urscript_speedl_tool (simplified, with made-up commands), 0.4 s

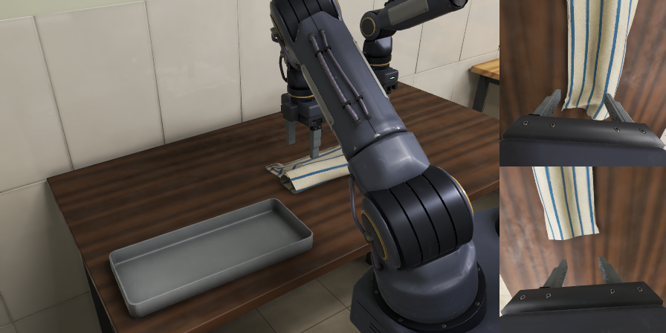R 304 506 1117, 2 100 -4, -52 4 85, 60. L 113 535 997, 2 100 -4, 51 -5 -86, 84. Base. Camera 603, -1 51 86, 100 3 0

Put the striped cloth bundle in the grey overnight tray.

right: speedl(in_tool([-0.153, -0.097, -0.078, -0.09, 0.01, 0.00]), a=5)
right: rq_move(116)
left: speedl(in_tool([0.108, 0.108, -0.003, 0.09, -0.01, 0.00]), a=5)
left: rq_move(61)
set_base([0.000, 0.000, 0.000])
